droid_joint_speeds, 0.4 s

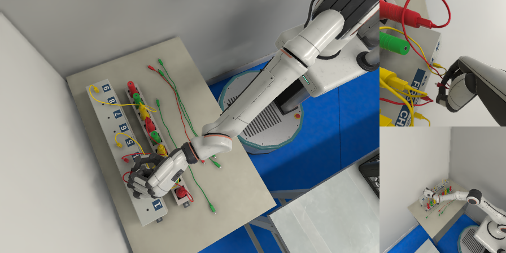R joints -17 55 78 40 -36 -89, 941 150 203, 74 -57 -35, 62 78 4, 0, tips 25 52 154, 26 79 157, 9 64 88, -15 62 79, -32 60 72. Torso joints 580. Base. Camera 849 273 891, -20 -25 -95, -89 45 7

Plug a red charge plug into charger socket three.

[-0.12, 0.21, -0.33, 0.90, -0.14, -0.68, 1.00, 0.000, 0.000, 0.000, 0.000, 0.000, 0.000, 0.000, 0.000, 0.000, 0.000, 0.000, 0.000, 0.000, 0.000, 0.000, 0.000, 0.000, 0.000, 0.000]
